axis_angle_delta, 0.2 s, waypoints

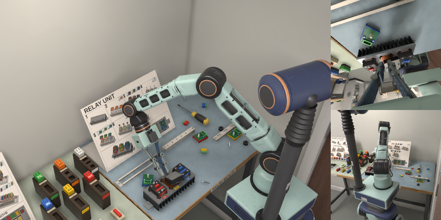R 354 268 101, -64 -5 -76, 10 -99 -2, 13. Base. Camera -496 985 1382, 58 -49 -65, -62 -78 4

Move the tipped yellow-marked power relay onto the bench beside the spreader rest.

position: 0.0 0.0 1.3; rotation: 0.00 0.00 1.00 0.5; gripper: 5.3
